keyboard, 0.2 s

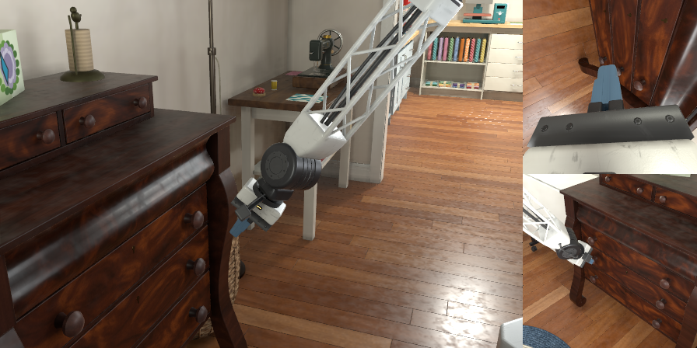R -48 498 1031, -58 80 18, -77 -60 19, 0. Camera 547, 0 34 94, 100 0 0

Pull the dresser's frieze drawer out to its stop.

> a42 f25 w17 i7 e4 j8
